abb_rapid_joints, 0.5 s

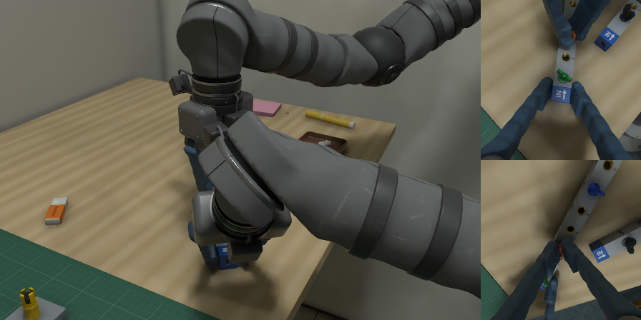R joints 52 -2 -33 63 151 141 -152, 628 -56 846, 0 0 -100, -77 -63 0, 4. L joints 45 13 -35 68 95 -101 -28, 624 25 820, 2 -58 -81, -100 -4 0, 24. Camera 686 507 1207, -14 -88 -46, -99 15 1
T_ROB_R: MoveAbsJ [52.2,-1.7,-32.7,63.4,151.4,140.5,-151.9], vmax, fine, tool0;
T_ROB_R: g_MoveTo 4.1;
T_ROB_L: MoveAbsJ [45.3,12.6,-35.1,68.2,95.1,-100.7,-28.4], vmax, fine, tool0;
T_ROB_L: g_MoveTo 24.1;

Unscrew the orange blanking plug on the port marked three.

T_ROB_R: MoveAbsJ [53.2,0.2,-36.4,63.9,157.2,138.5,-168.3], vmax, fine, tool0;
T_ROB_R: g_MoveTo 30.9;
T_ROB_L: MoveAbsJ [45.4,12.6,-35.1,68.2,95.3,-100.7,-28.6], vmax, fine, tool0;
T_ROB_L: g_MoveTo 0.0;
